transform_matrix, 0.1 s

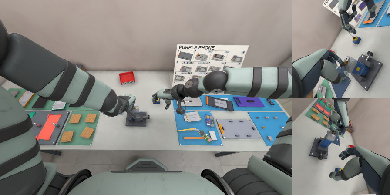R 414 -73 147, -5 8 -100, 56 83 4, 52, tips 12 7 105, 20 71 106, 5 71 105, -8 34 55. L 399 71 137, 0 0 -100, -96 27 0, 1, tips 15 -29 90, 16 -48 92, 5 -37 56, -8 -34 51. Base. Head 0 55. Camera 127 -2 622, 57 0 -82, 0 -100 0
right matrix: -0.828 0.558 -0.053 0.414 0.554 0.829 0.081 -0.073 0.089 0.037 -0.995 0.147; gripper: 0.052; thumb: 0.012 0.007 0.105; index: 0.020 0.071 0.106; middle: 0.005 0.071 0.105; ring: -0.008 0.034 0.055
left matrix: -0.269 -0.963 0.002 0.399 -0.963 0.269 0.001 0.071 -0.002 -0.002 -1.000 0.137; gripper: 0.001; thumb: 0.015 -0.029 0.090; index: 0.016 -0.048 0.092; middle: 0.005 -0.037 0.056; ring: -0.008 -0.034 0.051
base: 0.000 0.000 0.000
head: -0.001 0.961

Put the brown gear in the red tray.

right matrix: -0.884 0.468 -0.025 0.404 0.467 0.884 0.025 -0.066 0.033 0.011 -0.999 0.165; index: 0.019 0.071 0.106; ring: -0.008 0.033 0.056
left matrix: -0.270 -0.963 0.004 0.398 -0.963 0.270 0.001 0.071 -0.002 -0.003 -1.000 0.147; gripper: 0.000; thumb: 0.015 -0.032 0.089; index: 0.016 -0.045 0.090; middle: 0.005 -0.038 0.054; ring: -0.008 -0.035 0.049
head: 0.001 0.960
